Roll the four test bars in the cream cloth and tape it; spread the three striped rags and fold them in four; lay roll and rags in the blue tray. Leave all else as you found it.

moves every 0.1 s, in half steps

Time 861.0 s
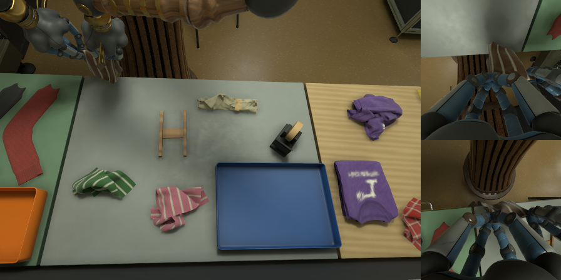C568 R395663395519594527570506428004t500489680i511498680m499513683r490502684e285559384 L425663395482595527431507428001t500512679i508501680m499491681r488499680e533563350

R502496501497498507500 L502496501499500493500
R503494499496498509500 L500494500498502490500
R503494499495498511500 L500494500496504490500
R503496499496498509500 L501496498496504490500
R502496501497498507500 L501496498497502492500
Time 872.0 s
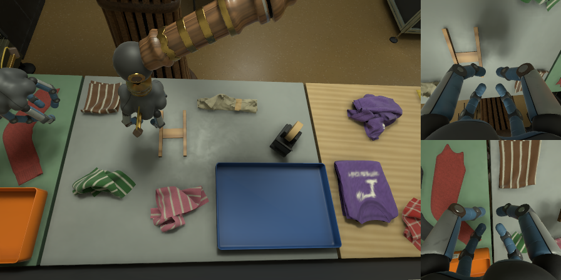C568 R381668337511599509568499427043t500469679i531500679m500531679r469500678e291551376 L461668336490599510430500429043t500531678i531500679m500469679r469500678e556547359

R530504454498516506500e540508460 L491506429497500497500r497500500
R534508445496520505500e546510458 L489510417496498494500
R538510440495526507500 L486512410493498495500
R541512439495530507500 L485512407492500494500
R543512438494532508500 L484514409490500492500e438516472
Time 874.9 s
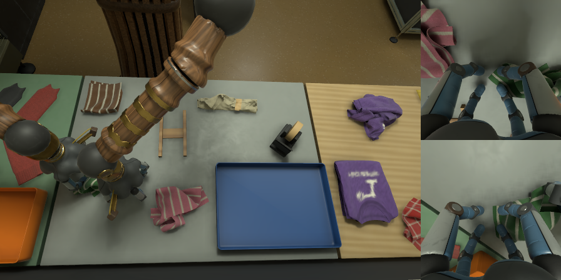C568 R407697298500600500506500400049t500465679i535500679m500534678r465500678e333575353 L449697286501600500431501427047t500533678i533500679m500466679r467500679e513571347

hold
Rm501503501
hold
Rt500505500i495500500m500496501r504500500 Lt500496501i495500500m500505500r505500500
Lr506500500
Rt500505500i495500500m500496500r504500500 Lt500496500i495500500r506500500
Rt500505500i495500500m500495500r504500500 Lt500494500i495500500m500505500r506500500
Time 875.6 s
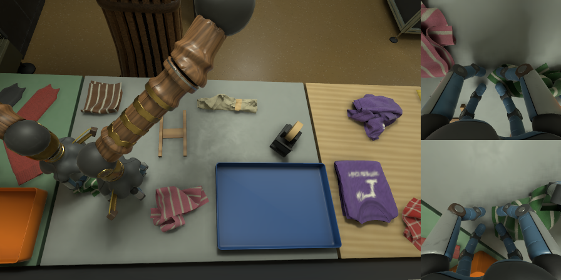C568 R407697298500600500506500400040t500470679i530500679m500530679r469500679e333575353 L449697286501600500431501427039t500529679i529500679m500471679r472500679e513571347

Rt500505500i495500500m500495500r504500500 Li495500500m500505500r506500500
Rt500505500i495500500r504500500 Lt500495500i495500500m500505500r506500500
Rt500505500i494500500m500496500r504500500 Lt500494500i494500500m500505500r506500500
Rt500505500i494500500m500496500r504500500 Li494500500m500505500r506500500
Rt500505500i494500500m500496500r505500500 Lt500495500i494500500m500505500r506500500
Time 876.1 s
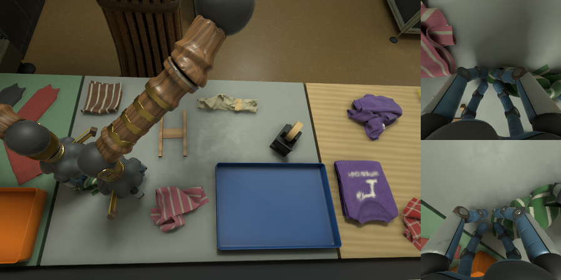C568 R407697298500600500506500400025t500478679i523500679m500523678r474500679e333575353 L449697286501600500431501427023t500521679i521500679m500478679r481500679e513571347

Rt500505500i494500500m500496501r505500501 Lt500494500i494500500m500505500r506500500
Rt500505500i494500500m500496501r505500500 Li494500500m500506500r506500500
Rt500506500i494500500m500496501r506500500 Lt500494500i494500500m500506500r506500500
Rt500506500i494500500m500495500r506500500 Lt500494499i493500499m500506499r506500499
Rt500506500i494500500m500495500r506500500 Lt500494499i493500499m500506499r506500499
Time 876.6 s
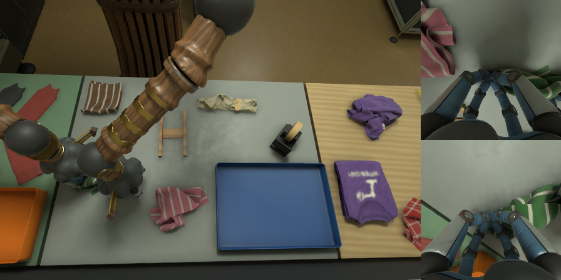C568 R407697298500600500506500400010t500487679i514500680m500516679r482500679e333575353 L449697286501600500431501427009t500513680i513500680m500485680r488500680e513571347

Rt500506499i493500499m500495499r506500499 Lt500493499i493500499m500506499r508500501
Rt500506499i493500499m500495500r507500499 Lt500498499i493500501m500507499r504500500
Rt500507499i498500499m500494500r506500500 Li492500501m500508499r501500498
Rt500508499m501494499r506500499 Li490500498m500510500
Rt500504499m501491500r509500500 Lm500510499
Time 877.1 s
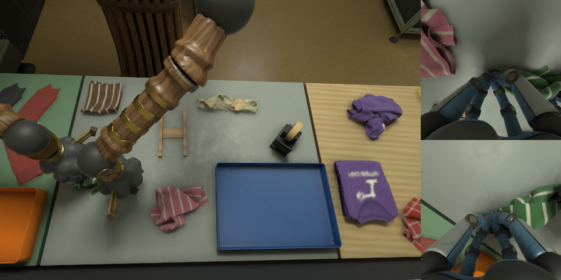C568 R407696298500600500506500400001t500491681i513501681m499512680r488501681e333575353 L449696286501600499431501427006t500513680i509500683m500488682r489500681e513571347

Rt500502498i498499498m501497499r510499500 Lt500493496i488500494m500514494r511500494
Rr511499498 Lt500483490i474499484m500524482r525499485
Rt500515493i483499491m499483489r518500487 Lt500475484i461498473m500535471r536499475
Rt500525487i471500482m498470480r530499476 Lt500473482i458498469m500538468r538498472
Rt500532480i464501473m498461470r539499465
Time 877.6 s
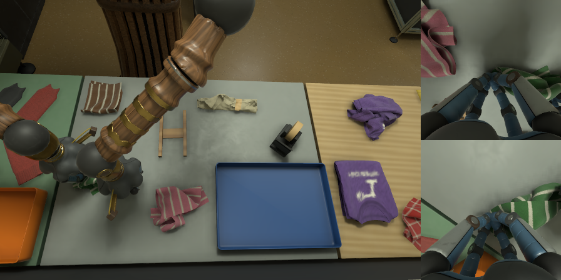C568 R407696298500600500506500400000t500492681i511500679m501510680r490501682e333575353 L449696285502600499431501427002t500511679i507500682m500490681r492500679e513571347

Ri464500473m499462471r539499468 Lt500475483
hold
hold
hold
hold
hold
hold
R501500503 L500500504
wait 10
R499488502 L501490503
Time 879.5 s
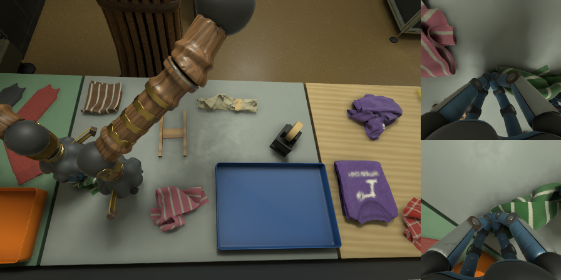C568 R407696298500600500506500400000t500493681i511500679m501509680r490502681e333575353 L449696286502600499431501427002t500511679i507500682m500490681r492500679e513571347

R499478502 L503478503
R497468501 L504468502r536500472e502482494
R498464504 L504464502
R497466503e498480495 L504466500
R497472503 L503476503
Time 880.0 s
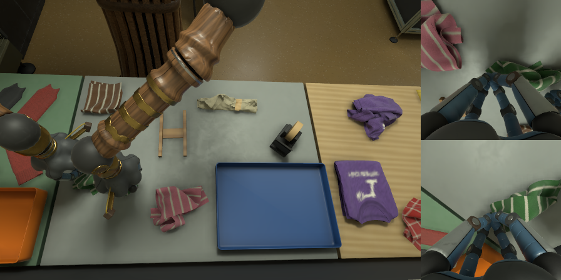C568 R406688298500600500506500400000t500493681i511500679m501509680r490502681e330571352 L449688286501600499431500427002t500511679i507500682m500490681r492500679e517565346

R499484502 L504486502i463500467
Rt500510493i486500492m499484491r517498490
Li463500468m500539470
Rt500508493i488500493m499486492r515498491 Lt500478485i466500473m500535473r533500475
Rm498486492 Lt500484490i474501481m501527481r525500483
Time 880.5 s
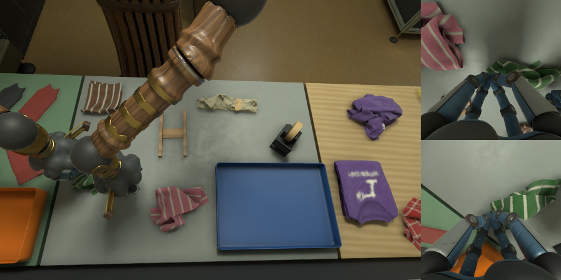C568 R406687298500600500506500400000t500491680i511500680m501510680r489501682e330569352 L450688286501600500431501427002t500511679i509500681m500490681r492500679e517564346

Rt500508495i490501494m498489493r513498492 Lt500491494i483501488m501517488r515499490
Rt500506497i494502497m498493496r509498495 Lt500497497i492502494m501509494r507499496
R499498502500498500500t500502498i498502498m498497497r505498496 L500498504500498500500t500501498i496502495m501505495r502499497
R497496501500496500500t500490499i510502500m498510499r492498498 L503496508500492500500t500512500i511502498m501491498r488499500
R497496501500492500500t500478499i524502501m498525502r480498498 L507496509500486500500t500523500i518502497m501476501r476499502
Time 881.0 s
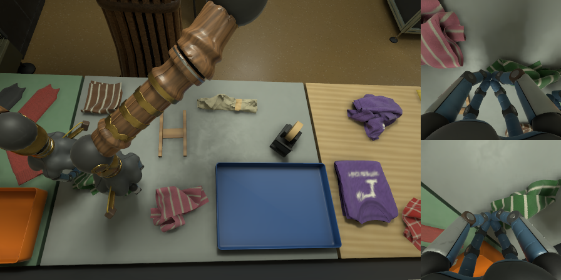C568 R405687298500600500508500400009t500485679i516501679m499514679r485499680e329569352 L450687286502600500434501425015t500519678i514502678m502485678r487499678e518564346

R497496503500490500500t500477499i524502501m498524500r477499500 L508496512500484500500i525501501m501473500r473498501
R495498502500488500500t500484500i516500500m500518500r482500500 L507498514500480500500t500516500i522500501m500480500r478500500
R495498502499486502500t500493500m501507499 L507498514500476500500t500507500i514499501r488500499
R496496500499486502500t500498500 L506498516500474500500t500503500m499497500r495501500e499500497
R497496501500484500500i500499500r499501500 L505498513500474500500i502499500
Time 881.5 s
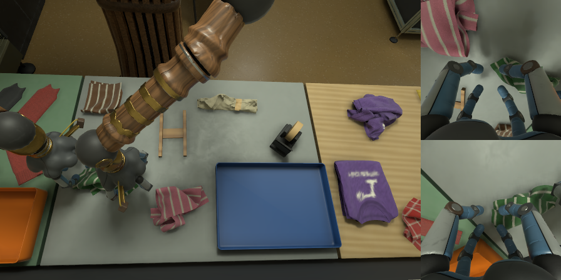C568 R404687298499600500520500402051t500464679i536501679m499535679r464499679e329568352 L452687289502600500452501412058t500539678i539502678m502461679r461499679e521563346

R497498501500484500500 L505498513500474500500t500499500i500499500
R497498501500486500500 L503498514501474498500
R499498502500486500500t500501500i499499500m501500500r501501500e511496494 L501498513501474498500m499501500r501500500
R499500502501486503500 L499500513501476498500i499499501r501501500
R499502502501486503500 L497502512501476498500
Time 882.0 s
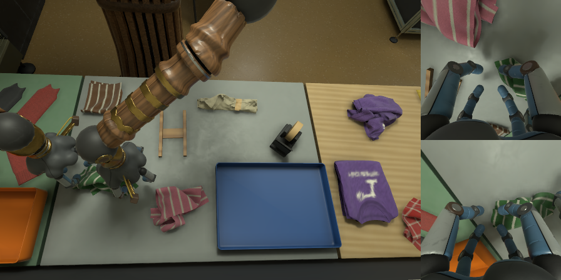C568 R404687298498600501534501406050t500465679i535500679m500535679r465500679e329567352 L452687292503600501474502403057t500538678i538501679m501462679r462500679e522563346

R502506501501486503500 L495506513503476499500i499499500
R502506501499486502500 L493508512503476499500
R502508501499486502500 L492508510501474498500e481510499
R500510500501484503500 L492508508501472498500e481510499
R502510501501484503500 L495510507501472498500e483514499
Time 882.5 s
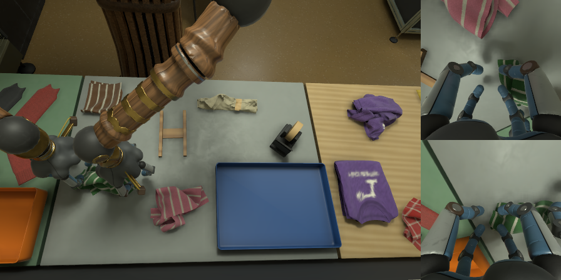C568 R404689297497600501546502411050t500466679i535500679m500535679r465500679e332568351 L450689295503600503497503400057t500538678i537500679m500462679r462500679e520565346

R501512503499488502500 L500514504501480498500
R499514502 L501514503
R499520502 L501516503500498500500
R501522503 L501518503
R503520503 L499518502
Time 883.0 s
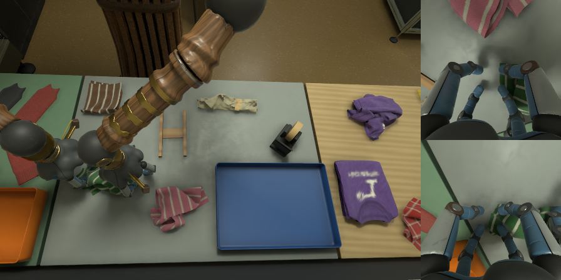C568 R404695297496600501550503414050t500466679i535500679m500535679r465500679e334571351 L450695295504600504506504400057t500538678i537500679m500462679r462500679e518568347

R501518503 L499516502
R501512503 L501510503
L501502503
hold
R498504504
Lr500499500
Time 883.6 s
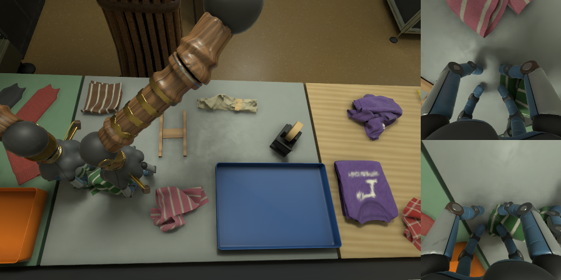C568 R404696297496600500550502413048t500466679i535500679m500533678r465500679e334573351 L450697295504600504506504400057t500538678i537500679m500462679r462500679e517570347

R498504504499500502500m500503502
R500504506497500503500e510498496
R500504506494500504500m500504502 L501500503
R500504504492500503500 L501502503
R500504504495500502500m500504502
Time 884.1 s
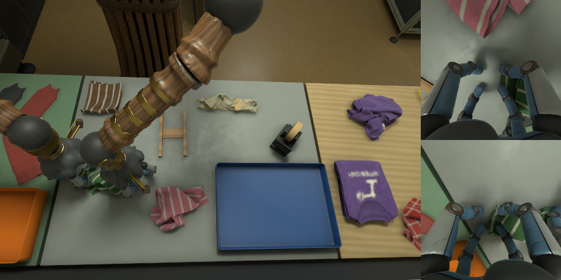C568 R404696297495600494550497414048t500465679i534500679m500533678r465500679e334571351 L450697295504600504506503400057t500538678i537500679m500462679r463500678e517570347

hold
Rm500505502 Lt500499501r499500501
Ri501501500
Rt500501500i500501500m500504502r501500500 Lm500501500
Rt500505500i496500500m500497501r506500500 L499502502t500495500i495500500m500505500r504500500
R501504503t500505500m500496501 Lt500494500r505500500
Rt500505500i496500501m500496501r506500500 L499502502t500495500i495500500m500506500
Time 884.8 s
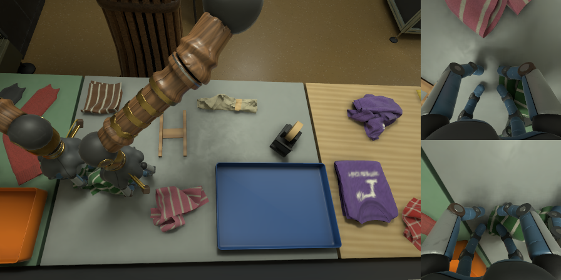C568 R404696297495600494550497414042t500469679i531500679m500531678r469500679e334571351 L450697295504600504506503400048t500533679i534500679m500465679r466499679e517570347

R500504504501500503500t500505500i496500500m500496500r506500499 Lt500495500i495500500m500506500r504501500
Rt500505500i496500501m500496501r506500500 Lt500495500i495500500m500506500r504501501
Rt500505500i496500501m500496501r506500500 Lt500495500i495500500m500506500r504500501
Rt500505500i496500501m501496501r505500500 Lt500496501i495500500m500506500r504500501
Rt500505500i496500501m501495500r506500500 Lt500496500i495500500m500506500r505500500
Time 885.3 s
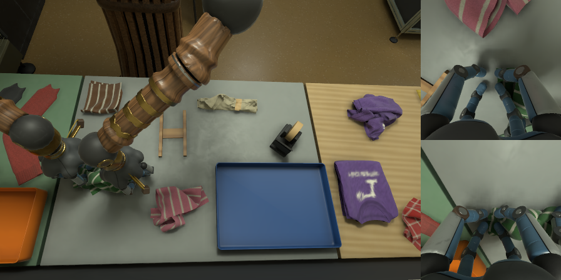C568 R404697297494600494550498414027t500477679i524500679m500524679r477500679e334571351 L450697295504600504506503400031t500525679i527500679m500474679r473500679e517570347

Rt500505500i496500501m500495500r506500500 Lt500495500i495500500m500506499r505500500
Rt500505500i495500500m500495500r506500500 Lt500495500i494500500m500506499r505500500
Rt500505500i495500500m500495500r506500499 Lt500495500i494500499m500506499r504500500
Rt500505500i495500500m500495500r507500499 Lt500495500i494500499m500505500r504500500
Rt500505500i495500500m501495500r506500499 Lt500495500i495500500m500505500r504500500
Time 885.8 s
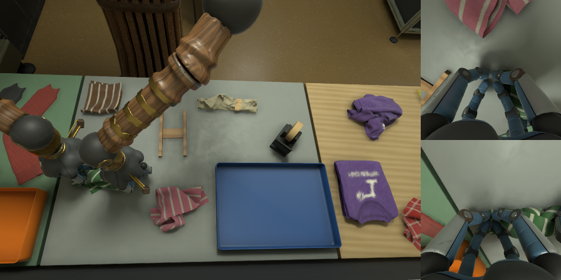C568 R404697297494600494550498414013t500485679i516499679m499517679r485500679e334571351 L450697295504600504506503400014t500516679i519500679m500482679r480500678e516570347

Rt500506500i495501500m501494500r506500500 Lt500496500i496500500m500505500r504500500
Rt500506499i495501500m500500499r507500499 Lt500496500i495500500m500505500r504500500
Ri494501499r506499498 Lt500496500i495500500m500505500r504500500
Ri497500498m500497498 Lt500496500i495500500m500505500r504500500
Rt500513492i484500490m500482491r519498488 Lt500495500i494500500m500506500r505501500
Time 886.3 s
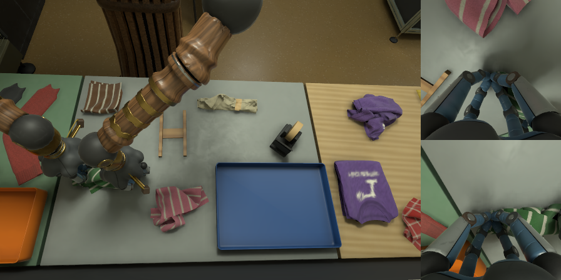C568 R404696297494600494550498414009t500488681i513500680m500516679r487502681e334571351 L450697295504600504506503400003t500511679i514500680m500488680r484499679e516570347

Rt500522487i472500481m500470483r531498479 Lt500494499i493500499m500507500r501501499
Rt500527482i465500474m500464475r538498471 Lt500493499i491500500m500509500r500501499
Rr536498473 Lt500496499i490500499m500509499
Lt500495498i489500498r503502499
Lt500485491i478500487m501521488r518501491
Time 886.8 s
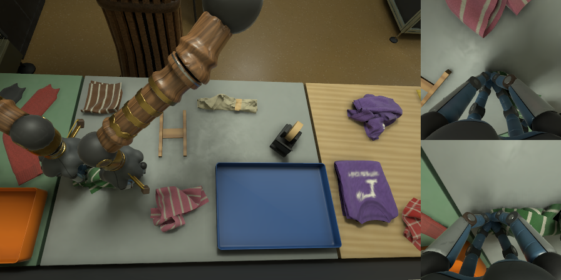C568 R404697297494600494550498414003t500490679i511500679m499513678r490502679e334571351 L450696295504600504506503400000t500510682i511500684m498491683r483499680e516570347

Rr535498473 Lt500475485i466500476m502535478r530501482
Lt500470479i457500467m503543469r537500474
Lt500471480i458500468m502541470
Lr535500475
hold
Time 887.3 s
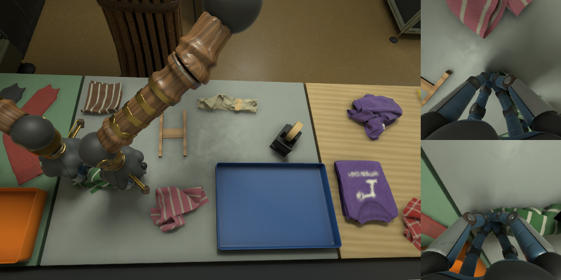C568 R404697297494600494550498414003t500490679i511500679m499513678r490502679e334571351 L450696294504600504506503400000t500508681i510500683m498494682r486500679e516570347

R502502501 L497504503
hold
L497504501
R502502501 L497504501
R504502502 L497504501
